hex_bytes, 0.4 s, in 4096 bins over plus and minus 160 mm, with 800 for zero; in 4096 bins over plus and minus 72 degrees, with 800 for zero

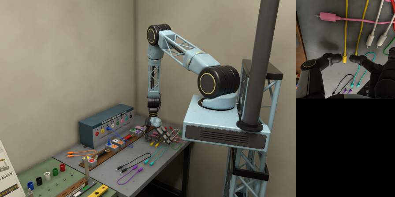R 44 808 1467, 1 99 -16, 91 -8 -40, 20, tips 0 -22 158, 30 124 157, 0 21 160, -30 125 157. Base. Camera 832, 0 32 95, 100 -1 0

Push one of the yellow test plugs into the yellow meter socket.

81F7F88D87FD8007F8DF3800800800800800800800800800800800800800800800
